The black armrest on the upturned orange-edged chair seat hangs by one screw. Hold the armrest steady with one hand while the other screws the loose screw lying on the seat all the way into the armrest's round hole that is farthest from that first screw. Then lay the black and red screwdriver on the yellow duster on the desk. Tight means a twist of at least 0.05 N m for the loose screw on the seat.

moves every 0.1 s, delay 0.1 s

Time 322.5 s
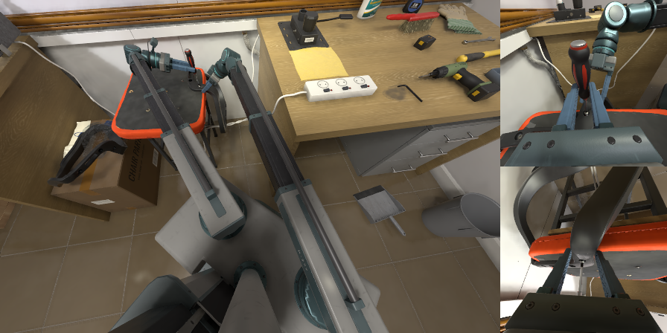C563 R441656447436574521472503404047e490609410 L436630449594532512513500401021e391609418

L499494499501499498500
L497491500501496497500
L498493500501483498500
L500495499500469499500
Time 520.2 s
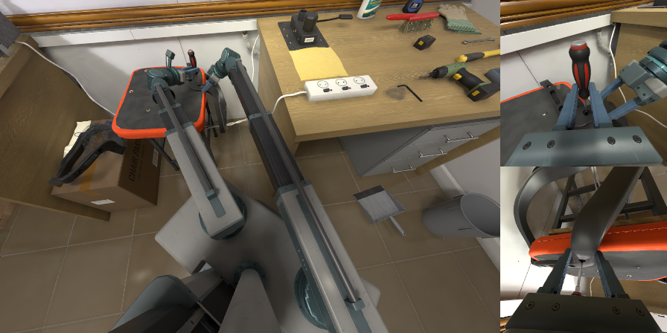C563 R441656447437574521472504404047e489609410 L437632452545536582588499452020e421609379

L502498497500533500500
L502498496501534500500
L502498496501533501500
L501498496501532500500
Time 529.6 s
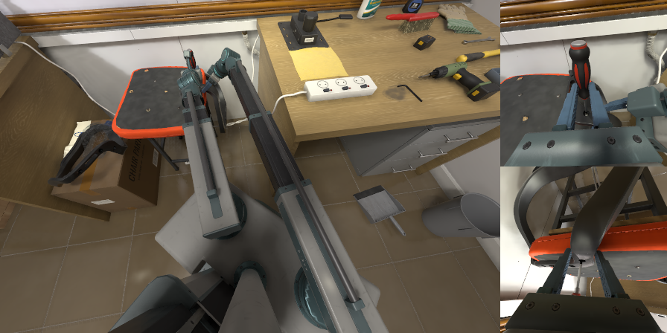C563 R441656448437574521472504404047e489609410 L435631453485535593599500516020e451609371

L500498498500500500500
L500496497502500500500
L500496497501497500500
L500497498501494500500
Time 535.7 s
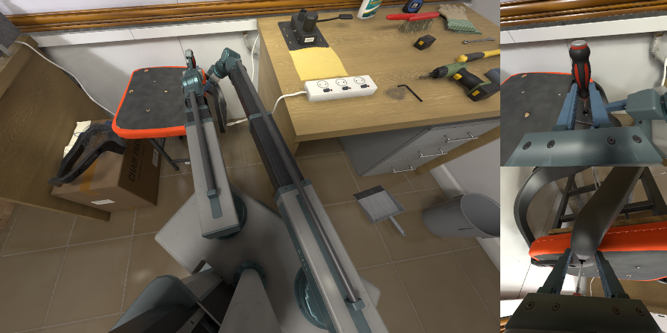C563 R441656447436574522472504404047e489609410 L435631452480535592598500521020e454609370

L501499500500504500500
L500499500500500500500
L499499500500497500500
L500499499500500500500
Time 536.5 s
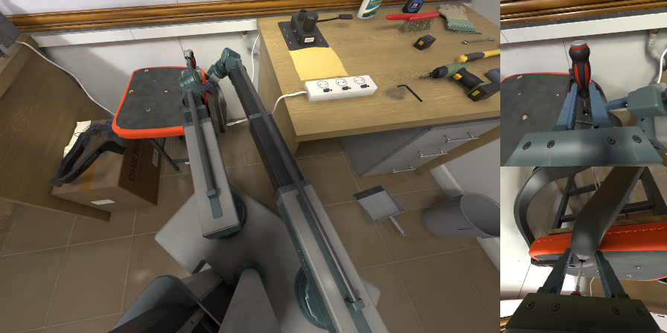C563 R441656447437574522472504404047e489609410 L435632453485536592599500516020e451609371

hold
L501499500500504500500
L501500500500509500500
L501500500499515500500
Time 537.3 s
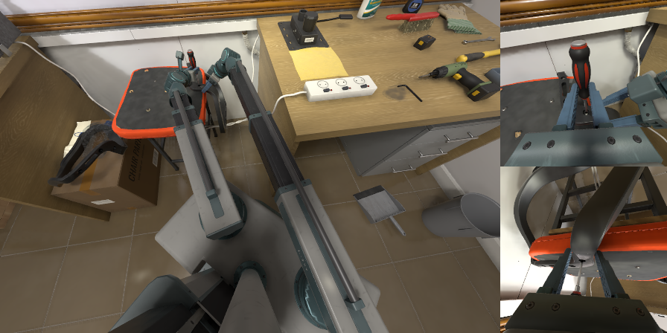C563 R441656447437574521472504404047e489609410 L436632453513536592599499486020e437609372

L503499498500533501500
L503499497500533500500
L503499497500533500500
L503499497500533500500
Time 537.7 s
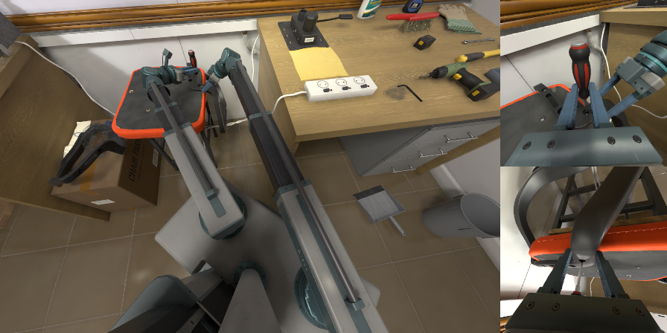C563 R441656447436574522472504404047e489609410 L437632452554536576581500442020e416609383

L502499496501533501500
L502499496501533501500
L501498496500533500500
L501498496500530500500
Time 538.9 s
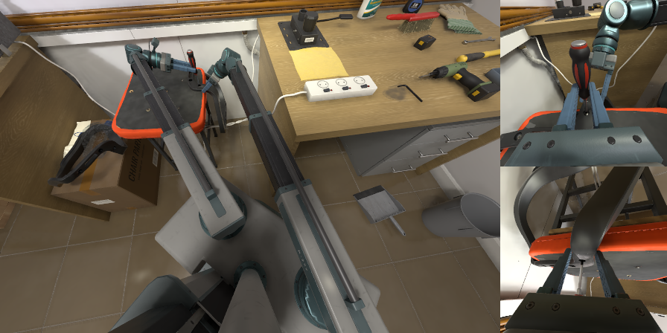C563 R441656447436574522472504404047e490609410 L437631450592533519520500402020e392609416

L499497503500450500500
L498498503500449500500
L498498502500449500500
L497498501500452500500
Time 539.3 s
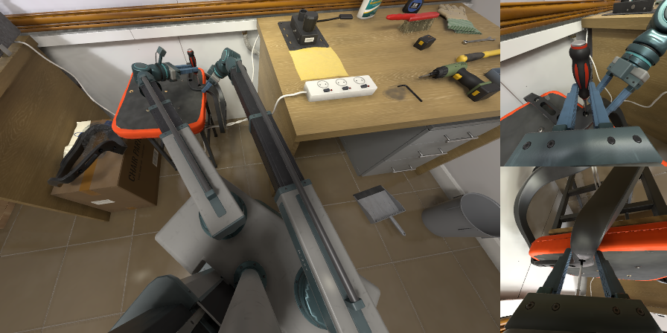C563 R441656447436574522472504404047e490609410 L437631451553533578583499444020e421609378

L496499500500454501500
L496498500501463501500
L498496499501473501500
L499497500501480500500
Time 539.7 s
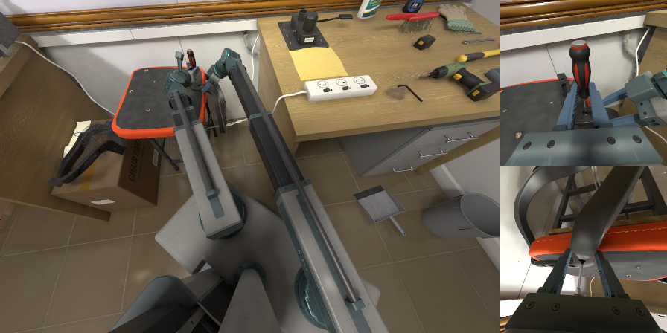C563 R441656447436574522472504404047e489609410 L435631452504534594600499496020e442609369

L500498500500484500500
L500498500500489500500
hold
hold
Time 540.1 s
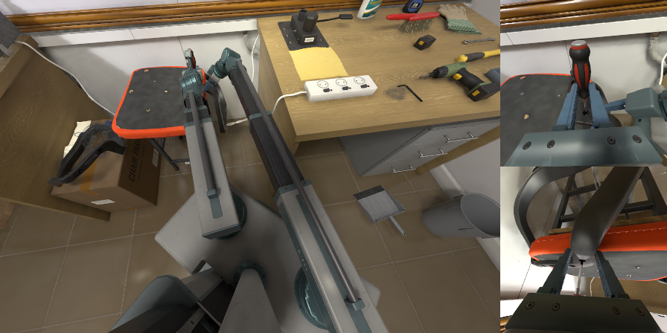C563 R441656447436574522472504404047e489609410 L435631452481534592598500520020e454609370

hold
L500500500
L500501500499500500500
L500500500
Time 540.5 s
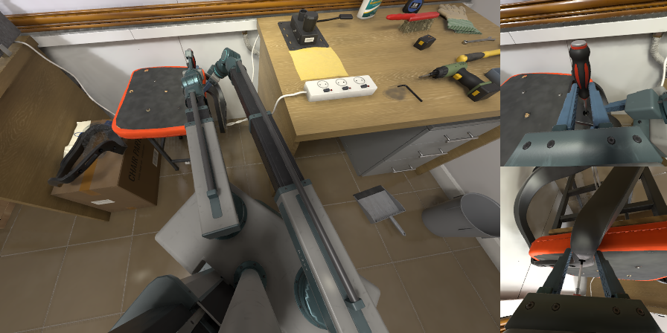C563 R441656447436574522472504404047e489609410 L435631452480534592598500521020e454609370

L500500500
L500500500499503500500
L500500500500504500500
L500499500500501500500
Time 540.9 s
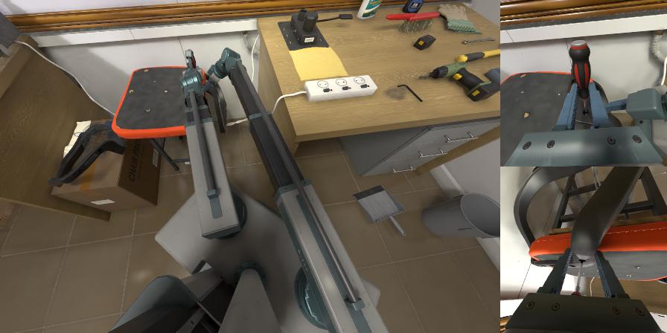C563 R441656447436574522472504404047e489609410 L435632452482535592598500520020e453609371

L500499500500497500500
L500499499500500500500
L501499500500504500500
L501499500500504500500
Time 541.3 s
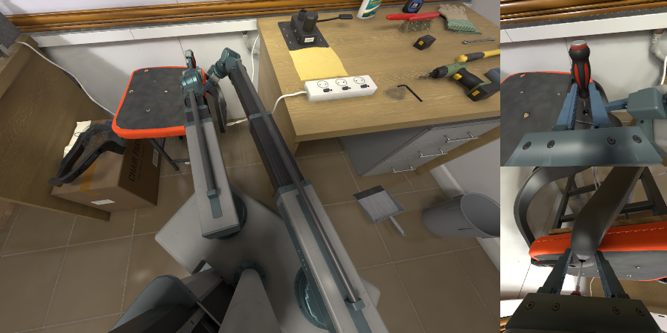C563 R441656447436574522472504404047e489609410 L435632453482536592598500519020e453609371

hold
hold
L500499499500504500500
L501500499500509500500
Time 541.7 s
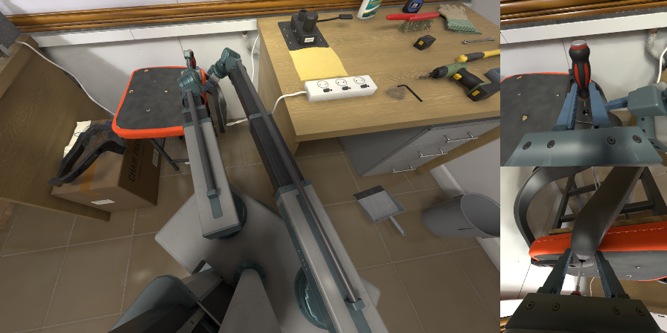C563 R441656447437574522472504404047e489609410 L435632453485536592599500516020e451609371

L501500500499515500500
L502500499499519500500
L503500499500525500500
L504500499500530501500
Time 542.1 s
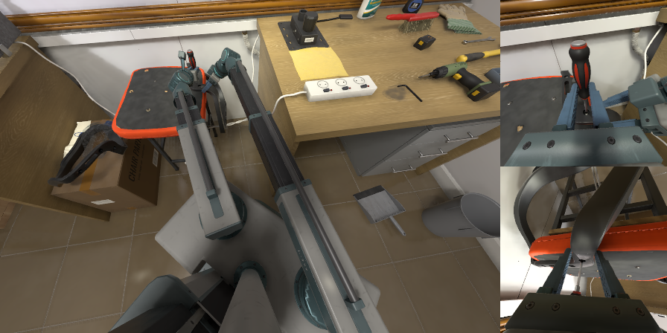C563 R441656447437574521472504404047e489609410 L435632453504536593600499496020e442609371

L504499499500532501500
L503499498500533501500
L503499497500534501500
L503499497500533500500
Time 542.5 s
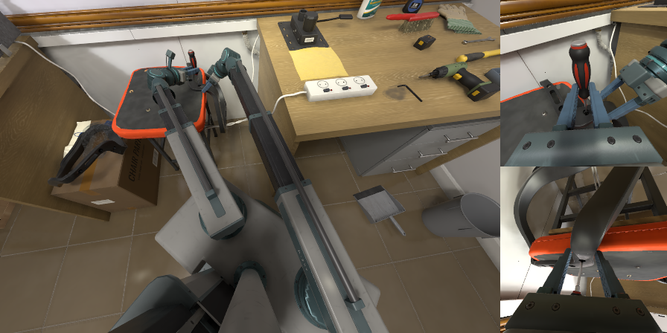C563 R441656447436574522472504404047e489609410 L437632452550536579584500446020e416609383

L502499497500533500500
L502499496500533500500
L501498496500533500500
L501498496500533500500
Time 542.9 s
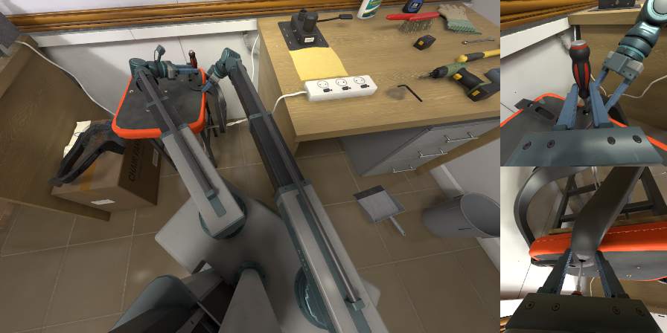C563 R441656447436574522472504404047e490609410 L438632451578536551555500416020e402609397

L501498496500529500500
L501498496501523500500
L500498497501514500500
L500497498
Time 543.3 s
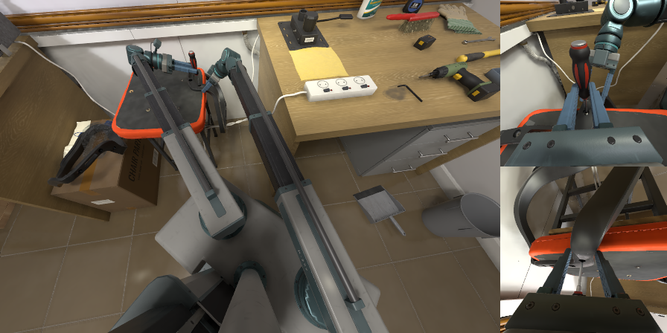C563 R441656447436574522472504404047e490609410 L438632450593536512512500401020e393609421

L498494498500500498500
L497491499500497497500
L498493500500483498500
L500495502500468499500
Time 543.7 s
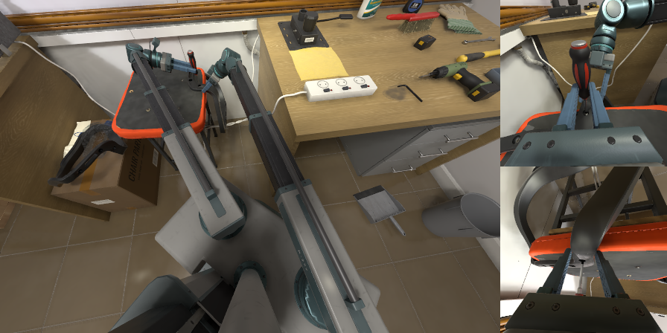C563 R441656447436574522472504404047e490609410 L437631449593534512512500401020e392609420

L500496502500456499500
L499497503500450500500
L498498503500448500500
L498498502500449500500
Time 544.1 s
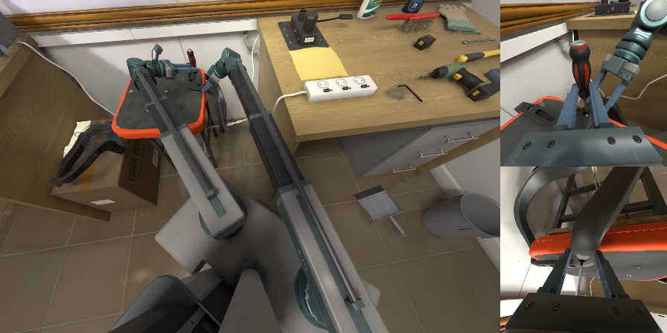C563 R441656447436574522472504404047e490609410 L437630451572533561565499424020e405609391

L497498501500452500500
L496499500500455501500
L497498500501463501500
L498496499501472501500
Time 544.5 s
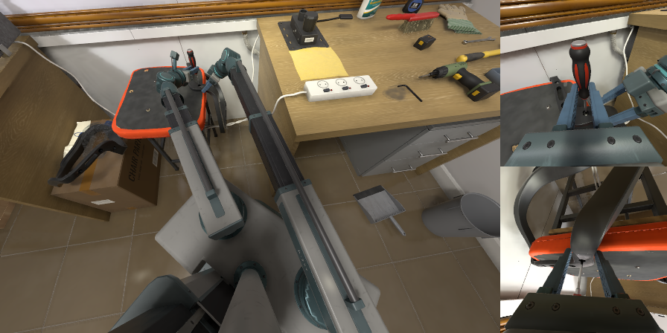C563 R441656447436574522472504404047e489609410 L436631452516534593599499484020e436609371

L499497500501480500500
L500498500500485500500
L499499500500489500500
hold
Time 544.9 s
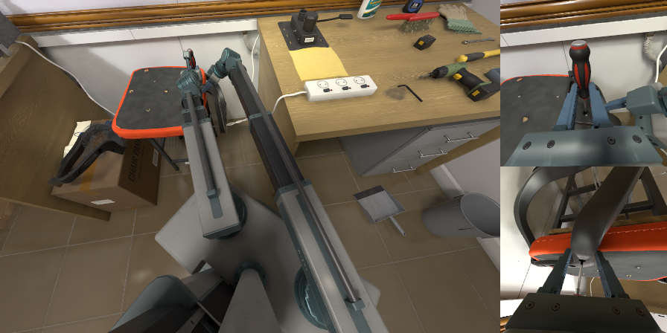C563 R441656447436574522472504404047e489609410 L435631452484534593599500517020e452609370

L500498499
hold
hold
L500499500
L500500501499500500500
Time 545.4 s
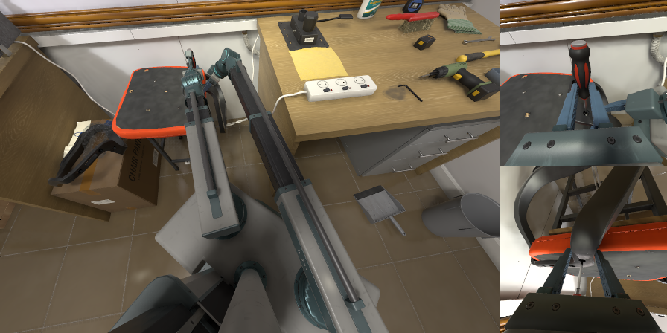C563 R441656447436574522472504404047e489609410 L435631452480534592598500521020e454609370

L500500500
L501500500
L501500500499503499500
L501500500499505499500
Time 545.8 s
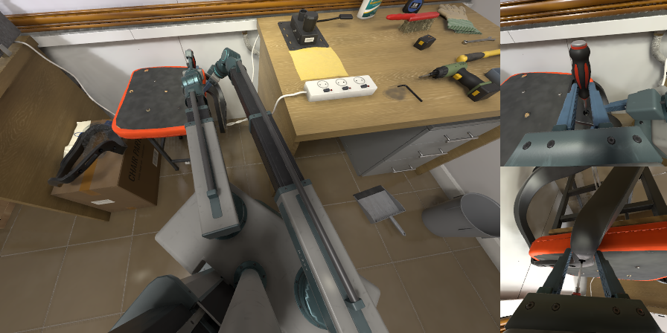C563 R441656447436574522472504404047e489609410 L435632452480535592598500521020e454609371

L500501500499501500500
L499499500500496500500
L500499499500499500500
L501499500500505500500
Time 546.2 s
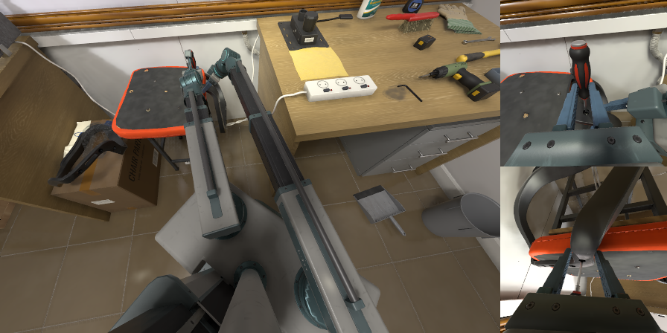C563 R441656447436574522472504404047e489609410 L435632453481536591598500520020e453609371

hold
hold
hold
L501500500500504500500
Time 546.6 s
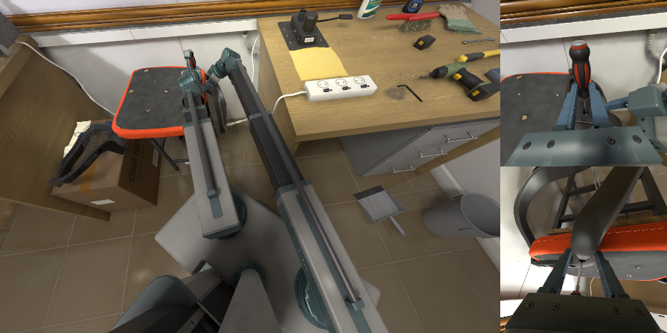C563 R441656447436574522472504404047e489609410 L435632453485536592599500516020e451609371

L501500500499507500500
L501500500499511500500
L502500500499514500500
L502500499499518500500
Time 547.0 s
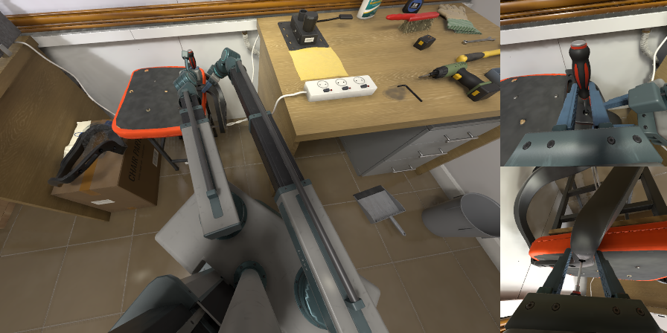C563 R441656447437574521472504404047e489609410 L435632453494536593600499507020e447609371

L503500499499521501500
L503500499500523501500
L503500499500525501500
L503500499500526500500
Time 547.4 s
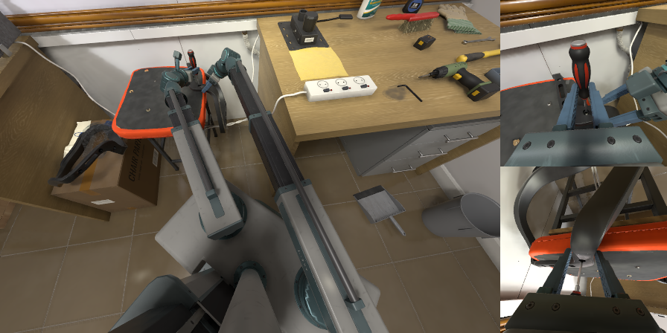C563 R441656447437574521472504404047e489609410 L436632453521536591598500478020e434609373

L503499498500527500500
L503499498500527501500
L502499497500526501500
L502499497500526501500
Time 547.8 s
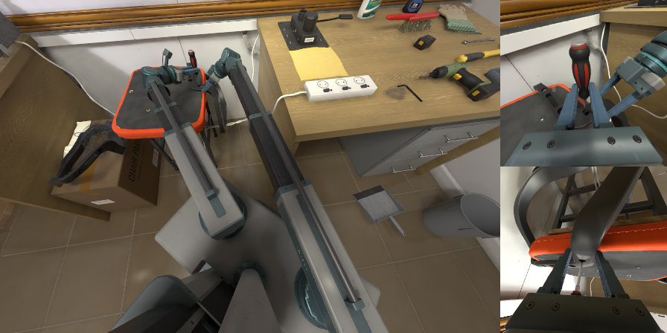C563 R441656447436574522472504404047e489609410 L437632452554536576582499443020e416609383

L502499497500526501500
L502499497500526501500
L502499496500526500500
L501499496500526500500
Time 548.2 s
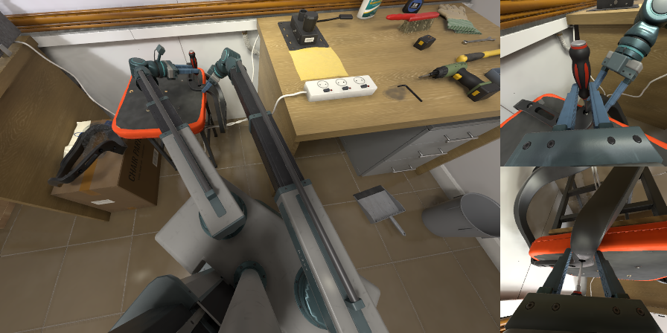C563 R441656447436574522472504404047e489609410 L438632451578536551555500416020e402609398

L501499496500526500500
L501499496500523500500
L501499497500519500500
L500499497500511500500
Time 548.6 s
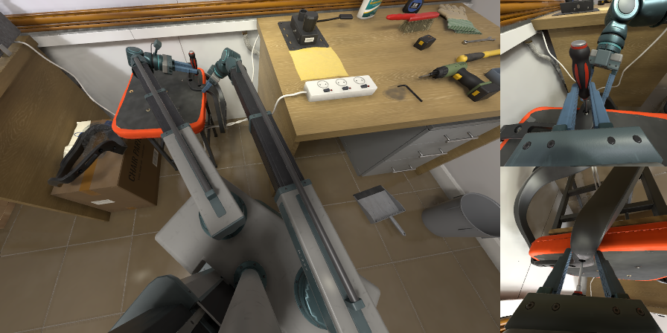C563 R441656447436574522472504404047e490609410 L438632450591536519521500402020e394609416

hold
hold
hold
L499495499500500498500
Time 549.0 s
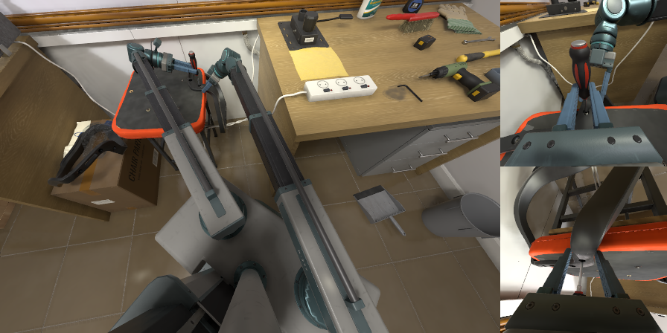C563 R441656447436574522472504404047e490609410 L438632450593536510511501401020e393609421

L497491499500497497500
L498492500500484497500
L499494502500468498500
L500496502500456499500
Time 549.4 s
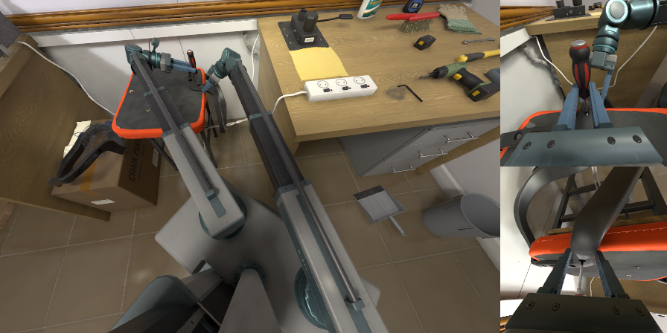C563 R441656447436574522472504404047e490609410 L437631450592533519520500402020e392609416

L499497503500450500500
L499498503501449500500
L498498502500449500500
L497498501500452500500
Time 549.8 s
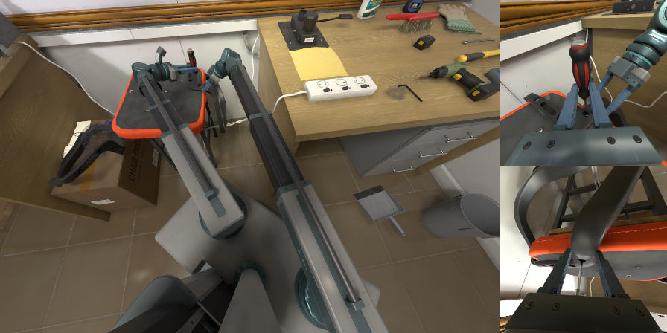C563 R441656447436574522472504404047e490609410 L437631452552533578583499445020e421609378

L496498500500455501500
L497497499501463501500
L498496499501472501500
L499497500501480500500
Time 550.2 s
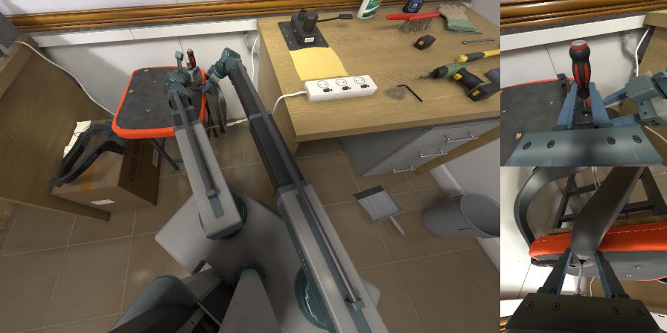C563 R441656447436574522472504404047e489609410 L435631452504534594600499496020e442609369

L500498500500485500500
L500499500500489500500
hold
hold
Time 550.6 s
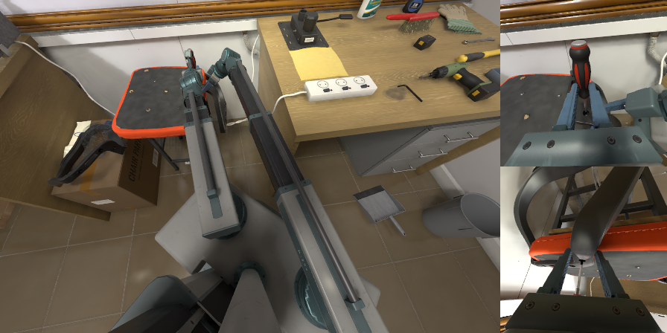C563 R441656447436574522472504404047e489609410 L435631452481534592598500520020e454609370

hold
L499499500500500500500
L499500500499500500500
L500501500
